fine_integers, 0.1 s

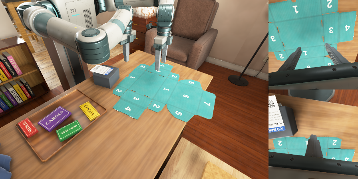R 423 19 97, 0 0 -100, 16 99 0, 0. L 640 40 118, 7 0 -100, 0 100 0, 90. Base. Camera 839 -641 522, -36 67 -66, 87 49 2
42303,1900,9699,2502,31271,-24,0,64014,4047,11787,-14,30735,-18,9000,0,0,0

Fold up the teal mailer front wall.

42887,1947,8929,2504,31273,-21,8,63610,3928,7702,-14,30734,-5,9000,-4,0,-3
